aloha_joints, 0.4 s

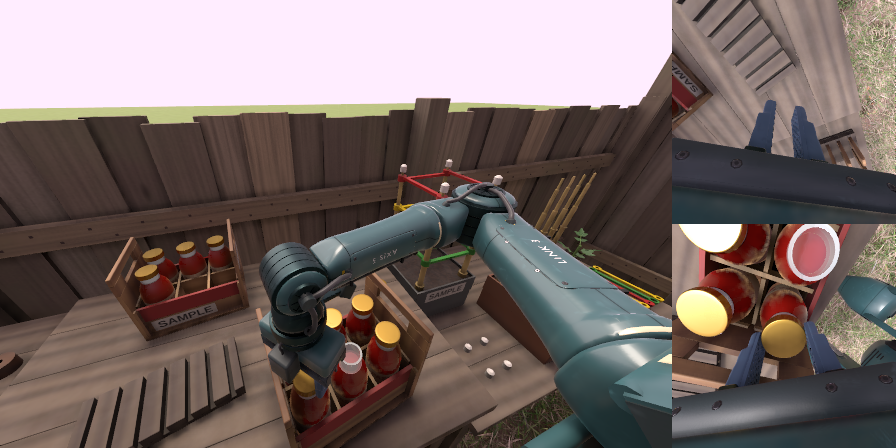R joints 92 26 -91 126 -88 89 152, 302 -48 181, 0 -1 -100, -78 -63 1, 45. L joints 114 73 -97 115 -77 101 -86, 378 333 280, 0 0 -100, -78 63 0, 20. Torso joints 410. Base. Camera 115 -30 562, 82 -29 -50, -33 -94 0
[1.988, 1.275, -1.699, 2.015, -1.342, 1.765, -1.495, 0.18, 1.613, 0.446, -1.594, 2.204, -1.542, 1.552, 2.650, 0.41, 0.410, 0.000, 0.000, 0.000]

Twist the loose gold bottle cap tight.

[1.988, 1.276, -1.699, 2.017, -1.342, 1.765, -1.494, 0.18, 1.618, 0.452, -1.587, 2.197, -1.532, 1.557, 2.637, 0.32, 0.410, 0.000, 0.000, 0.000]
